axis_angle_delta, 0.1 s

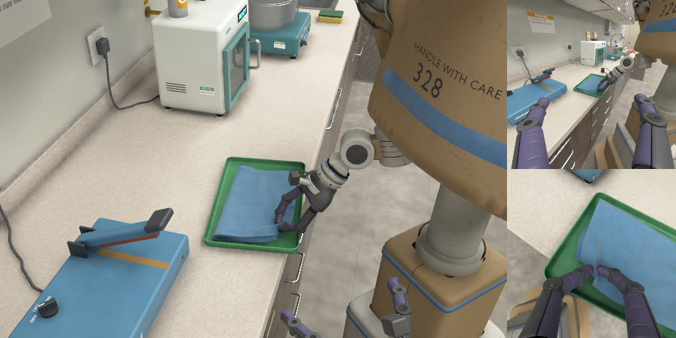R 244 -231 20, 56 -22 -80, -22 -97 12, 1, tips 0 -4 144, 0 14 146. L 377 116 241, -23 -95 -20, -97 22 7, 126, tips 0 75 146, 0 -74 147. Camera 671 411 765, -39 -69 -61, -87 49 0

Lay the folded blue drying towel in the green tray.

right position: 0.1 -0.2 0.9; rotation: 0.59 0.80 0.11 0.3; gripper: 0.0; thumb: 0.0 2.4 -1.5; index: 0.0 -4.0 -2.4
left position: 0.0 0.0 0.0
